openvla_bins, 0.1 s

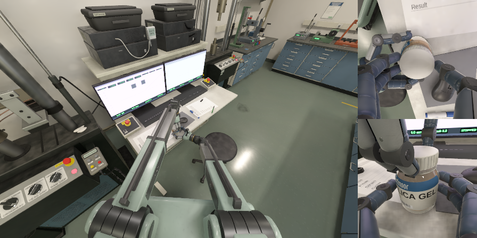R -24 105 1030, -83 -29 48, 55 -61 58, 65, tips 0 -42 146, 12 40 147, -12 40 147. L -29 65 996, 0 69 72, -48 -63 60, 52, tips 0 35 146, 12 -34 147, -12 -34 147. Camera 857, 0 -69 -72

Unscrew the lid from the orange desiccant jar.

128 128 128 128 128 128 92 128 131 128 128 127 128 128 127 128 128 128 128 128 128 128 73 128 127 127 128 128 128 128 129 128
